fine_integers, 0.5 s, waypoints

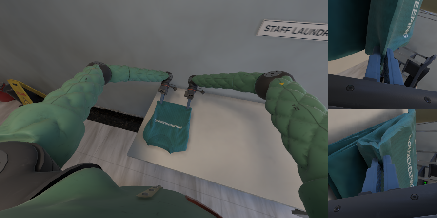R 760 17 907, -80 1 -60, -60 -2 80, 6. L 756 225 907, -80 -1 -60, -60 -1 80, 8. Base. Head 16 49. Camera 145 25 1587, 62 18 -76, 28 -96 0
76032,1689,90737,16766,-16557,-8515,626,75559,22532,90659,16758,-16498,-8354,758,0,0,0,2846,8580

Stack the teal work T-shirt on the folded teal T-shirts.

76829,1767,89201,16604,-16358,-8751,437,76300,22554,89164,16554,-16330,-8591,724,0,16,2,2846,8580
